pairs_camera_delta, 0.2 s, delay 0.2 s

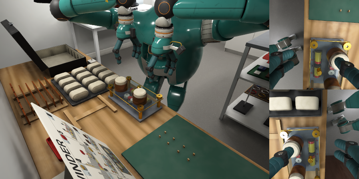R -31 -140 761, 1 83 56, 74 -38 55, 74, tips 0 -46 145, 12 45 146, -12 45 147. L 96 -56 651, 1 82 57, -76 38 -53, 74, tips 0 46 146, 12 -45 146, -12 -45 146. Base. Camera 1291, -1 -82 -57

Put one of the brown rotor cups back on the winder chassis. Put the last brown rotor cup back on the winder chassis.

R: position x=+23 y=-34 z=+42 rotation rx=+0.4 ry=+0.1 rz=-0.1 grip=+1 thumb thumb_x=+0 thumb_y=-1 thumb_z=+0 index index_x=+0 index_y=+0 index_z=+0 middle middle_x=+0 middle_y=+1 middle_z=+0 | L: position x=+54 y=-14 z=+12 rotation rx=+0.4 ry=+0.3 rz=-0.4 grip=+1 thumb thumb_x=+0 thumb_y=+0 thumb_z=+0 index index_x=+0 index_y=+0 index_z=+0 middle middle_x=+0 middle_y=+0 middle_z=+0 | base forward=+0 left=+0 turn_left=+0.0
